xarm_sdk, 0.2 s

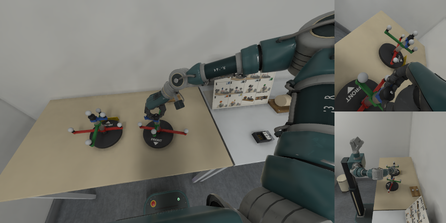R 452 -6 185, -1 -1 -100, 7 100 -1, 21, tips 14 29 124, 24 65 125, 5 64 125, -10 43 56, -22 42 50. Base. Head -8 52. Camera 129 -13 631, 61 -8 -79, -14 -99 0
arm.set_servo_cartesian([452.3, -5.7, 184.7, -179.7, -0.4, 176.2])
arm.set_gripper_position(184)
arm.move_thumb(14.0, 29.0, 123.9)
arm.move_index(24.0, 65.2, 125.4)
arm.move_middle(5.5, 64.4, 124.9)
arm.move_ring(-10.3, 43.1, 55.8)
arm.move_little(-22.0, 41.9, 50.4)
base.move(0.0, 0.0, 0.0)
head.move(-8.0, 52.0)

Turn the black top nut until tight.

arm.set_servo_cartesian([451.5, -6.3, 185.3, -179.6, 0.1, 176.7])
arm.set_gripper_position(52)
arm.move_thumb(18.0, 41.0, 120.9)
arm.move_index(23.0, 57.2, 123.4)
arm.move_middle(5.5, 59.4, 122.9)
arm.move_ring(-10.6, 42.6, 55.6)
arm.move_little(-21.6, 41.9, 50.3)
base.move(0.1, 0.0, 0.0)
head.move(-7.9, 52.0)
